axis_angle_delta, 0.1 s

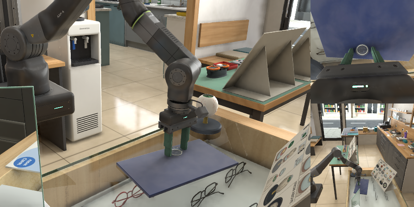R 640 194 823, 0 0 -100, 0 -100 0, 55. Camera 1195 -416 1264, -69 64 -35, 67 74 4

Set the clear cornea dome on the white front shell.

position: 0.1 0.0 0.0; gripper: 3.8
